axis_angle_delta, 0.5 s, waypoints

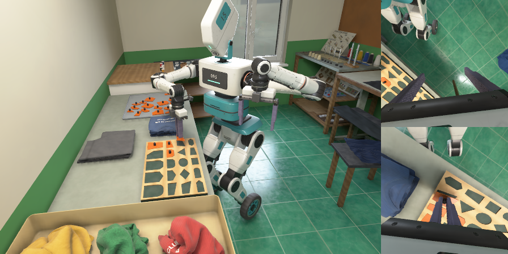R 439 20 848, 0 -1 -100, 21 98 -1, 13. L 320 430 1015, 0 0 -100, -35 94 0, 128. Base. Camera 1172 1007 1529, -56 -69 -46, -76 65 -4

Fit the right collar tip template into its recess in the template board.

right position: 0.1 0.0 -1.4; rotation: 0.50 -0.26 0.83 0.5; gripper: 0.7
left position: 0.0 0.0 0.0
base: 0.0 0.0 0.0
